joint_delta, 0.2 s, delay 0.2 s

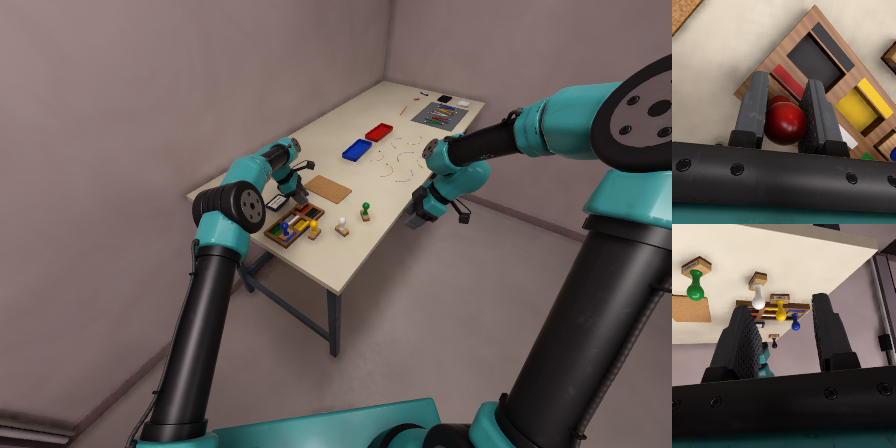R joints 5 23 108 13 42 -90, 554 -288 181, 14 47 -87, -96 27 0, 43. L joints -12 73 39 11 70 91, 817 22 65, -7 -50 -86, -99 13 1, 26. Camera 50 -10 703, 69 -8 -72, -12 -99 0

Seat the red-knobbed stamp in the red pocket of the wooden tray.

L499491530487471502486
